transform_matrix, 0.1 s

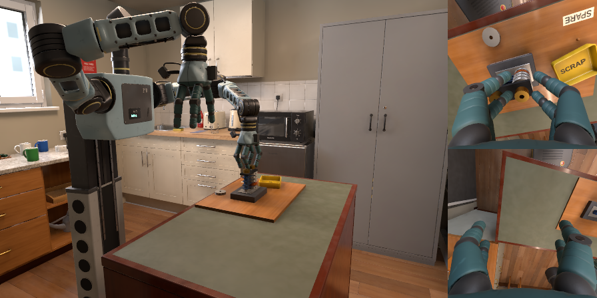R 481 -338 1200, 0 0 -100, 0 100 0, 112, tips 19 -66 131, 19 66 131, -19 66 131, -19 -66 131. L 519 113 991, 0 0 -100, 48 88 0, 33, tips 19 25 131, 19 -25 131, -19 -24 131, -19 24 131. Base. Camera 737 -995 1253, -27 95 -18, 96 27 -1
right matrix: -1.000 0.000 -0.001 0.481 0.000 1.000 0.002 -0.338 0.001 0.002 -1.000 1.200; gripper: 0.112; thumb: 0.019 -0.066 0.131; index: 0.019 0.066 0.131; middle: -0.019 0.066 0.131; ring: -0.019 -0.066 0.131
left matrix: -0.877 0.481 -0.003 0.519 0.481 0.877 0.000 0.113 0.003 -0.002 -1.000 0.991; gripper: 0.033; thumb: 0.019 0.025 0.131; index: 0.019 -0.025 0.131; middle: -0.019 -0.024 0.131; ring: -0.019 0.024 0.131
base: 0.000 0.000 0.000

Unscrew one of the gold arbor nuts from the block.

right matrix: -1.000 0.000 -0.002 0.481 0.000 1.000 0.002 -0.338 0.002 0.002 -1.000 1.200
left matrix: -0.438 0.899 -0.004 0.527 0.899 0.438 0.003 0.120 0.004 -0.003 -1.000 0.991; gripper: 0.032; middle: -0.019 -0.023 0.131
